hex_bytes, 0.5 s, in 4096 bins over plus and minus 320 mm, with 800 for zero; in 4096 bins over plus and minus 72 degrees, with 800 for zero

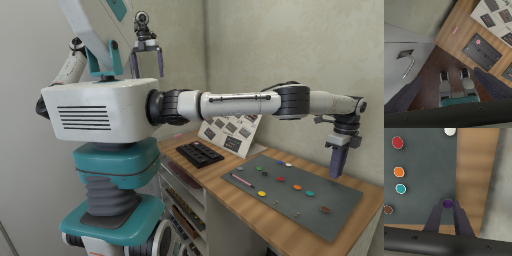R 511 423 590, 0 100 0, 87 0 49, 25. L -227 44 997, 0 100 0, 97 0 -25, 128. Base. Camera 480, -2 33 94, 100 7 0

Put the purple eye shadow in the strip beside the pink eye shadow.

AD46C4785800800800E0B800800800800800800000800800800
